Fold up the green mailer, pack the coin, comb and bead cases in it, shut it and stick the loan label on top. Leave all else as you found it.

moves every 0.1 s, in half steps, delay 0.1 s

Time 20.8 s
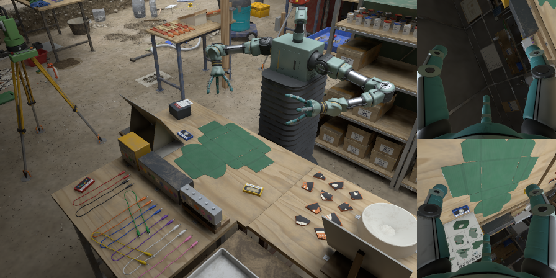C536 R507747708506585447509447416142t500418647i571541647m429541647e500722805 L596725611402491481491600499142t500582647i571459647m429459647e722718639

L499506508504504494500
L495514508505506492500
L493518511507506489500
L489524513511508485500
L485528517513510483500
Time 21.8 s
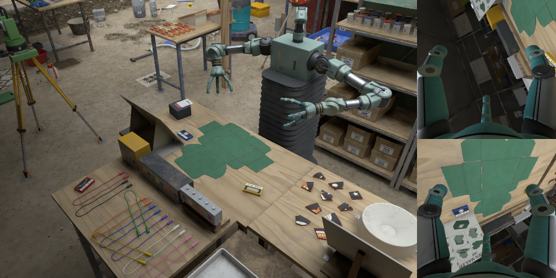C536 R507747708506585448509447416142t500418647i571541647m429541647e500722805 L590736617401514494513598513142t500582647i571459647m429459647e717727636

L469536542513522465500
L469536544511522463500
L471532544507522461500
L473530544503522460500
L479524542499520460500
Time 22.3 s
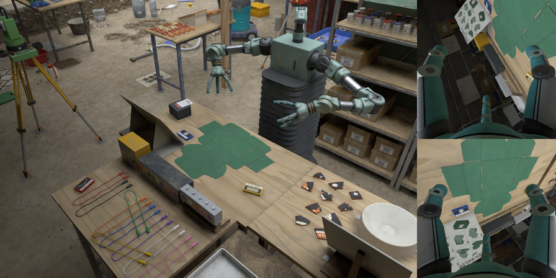C536 R507747708506585448509447416142t500418647i571541647m429541647e500722805 L584745626408538511539590518142t500582647i571459647m429459647e705733631

L483520537495520458500
L488514529491518459500
L492508523487516461500
L495502514483512463500
L499498508481510465500
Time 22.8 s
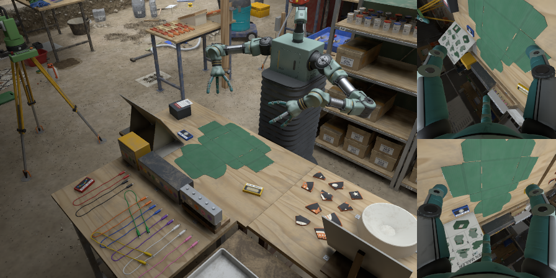C536 R507747708506585448509447416142t500418647i571541647m429541647e500722805 L581749633425563519565576507142t500582647i571459647m429459647e691732625

L500494502479508467500
L502490498480508471500
L504488494480506475500
L503486492482504479500
L503486492485502483500
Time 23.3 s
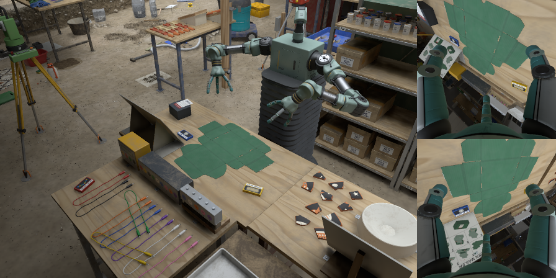C536 R507747708506585447509447416142t500418647i571541647m429541647e500722805 L581749632441580513580560493142t500582647i571459647m429459647e681725620

L504488494487500487500
L504490498491500493500
hold
hold
hold
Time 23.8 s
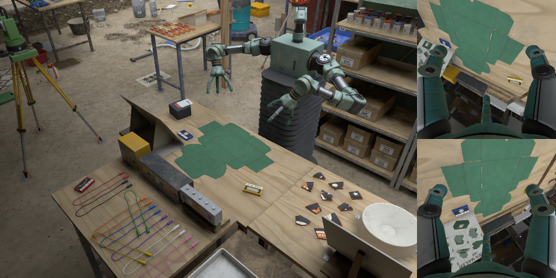C536 R507747708506585447509447416142t500418647i571541647m429541647e500722805 L582747631447585507584553489142t500582647i571459647m429459647e678723619

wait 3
L502496504
hold
hold
L502496502
hold
hold
R487518485500502500500t500507500i494497500m506497500 L477518486500498500500t500493500i494503500m506503500
R471540468498504500500t500512500i490494500m510494500 L452538470498496500500t500488500i490506500m511506500
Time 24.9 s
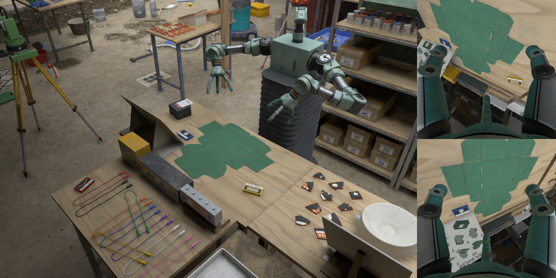C536 R507747708506585447509447416142t500418647i571541647m429541647e500722804 L582747631447585507584553489142t500582647i571459647m429459647e678723619

R458558453498506500500t500511500i490494500m510494500 L429558457500492502500t500489500i490506500m510506500
R452564447498506500500t500509499i491495499m509495499 L422562452500492502500t500491500i491506500m509506500
R454562447498506500500t500506500i491495500m509495500 L422562452500490502500t500494500i490506500m509506500
R456562449498506500500t500505500i490494500m510494500 L424560454498492504500t500495500i490505500m510506500
R456560451498506502500t500505500i490494500m510494500 L426560455498490504500t500495500i490505500m510505500
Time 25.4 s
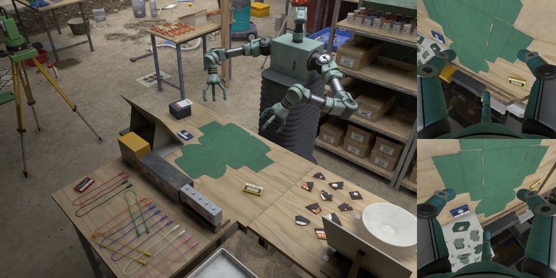C536 R498759698504584446506446416113t500434647i555532647m445532647e501731796 L567759622446584505584554493113t500566647i555468647m445468647e665731620

R456560451498506502500t500507500i490494500m510494500 L426560453498490504500t500493500i490505500m510505500
R456560449498506502500t500508500i492495500m508495500 L426560453498490502500t500492500i492505500m508505500
R456562449498506500500t500508500i496498500m504498500 L424560452498492502500t500492500i496502500m504502500
R454562449498506500500t500508500i497498500m503498500 L424560454498492504500t500492500i497502500m503502500
R454560449498506500500t500501500i499500500m501500500 L424560454498492504500t500499500i499501500m501500500
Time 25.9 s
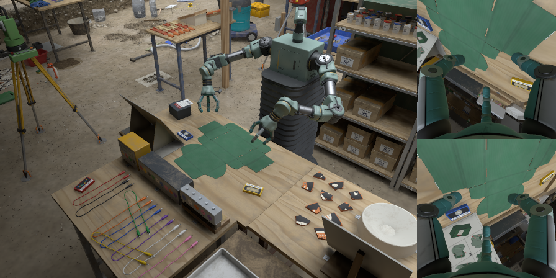C536 R488772687502584446503445416088t500444647i544525647m456525647e503739785 L551772611445583501583555498089t500556647i544474647m456475647e650739624

R456560449498506502500t500505500i488493498m512493498 L424560454498490504500t500495499i488507498m512507498
R456560449498508502500t500501500i499500500m501500500 L424558454498490504500t500500499i499501500m501501500
R456560449498508502500t500504500 L424558454500490504500t500496500
R458562451 L430560455498492502500t500497500
R475568466498504500500 L452568474
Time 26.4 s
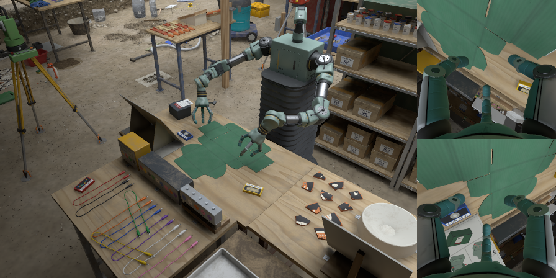C536 R478785676499583445499445417081t500449647i541524647m459524647e506744772 L535785601443582498582557503081t500551646i541477647m459477647e632743630

R495574482t500501500 L477572494m499499500
R508562497t500501500 L496562506
R510542501 L503542508
R508526501500500502500 L504526506
R504520502 L504520504
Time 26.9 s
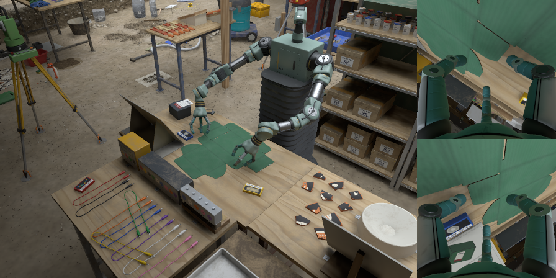C536 R477799672499583444498444417081t500451647i542525647m458525647e510750769 L530798599443582496582557504081t500549646i542476647m458476647e627748634

R504514502 L502512504
R502508502
Rt500498500
Rt500497500 Lt500502501
Rt500496501
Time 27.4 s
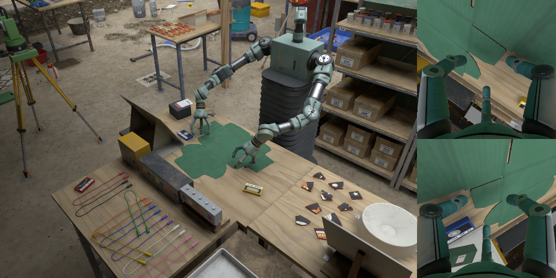C536 R477800673498583445498445417079t500454646i542525647m458525647e510751768 L531800599443582496582557504080t500547646i542476647m458476647e627748635

Rt500495501
R510502499 L503500510t500503501
R522496498500498500500t500495501 L504494522502502500500
R535494505500496500500t500494501 L517492535502504498500
R544496519502494500500 L534492548502508498500t500504500
R548498530502494500500t500495500 L552494552500510496500
